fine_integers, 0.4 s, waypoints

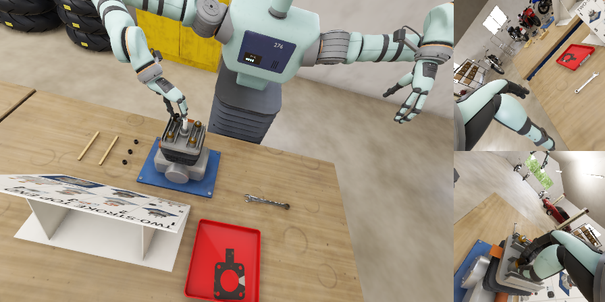R 453 -233 226, 6 16 -99, 37 91 17, 15, tips 12 25 104, 20 53 106, 5 52 105. L 390 329 397, 0 0 -100, -100 0 0, 81, tips 13 10 103, 18 -89 104, 3 -90 105. Base. Camera 871 -115 665, -60 8 -79, -14 97 20
45262,-23337,22566,5931,30418,2649,1450,1223,2531,10446,2013,5265,10558,522,5218,10481,39042,32898,39704,22211,-22205,-18,8060,1272,1031,10332,1783,-8903,10426,340,-8952,10525,0,0,0

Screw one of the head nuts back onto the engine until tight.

45387,-23258,22582,-7481,30591,703,2294,1229,2104,10447,2008,5678,10558,522,5611,10480,39168,32829,39683,22211,-22205,-43,8060,1270,1031,10332,1783,-8903,10426,340,-8952,10525,-1,-6,-2
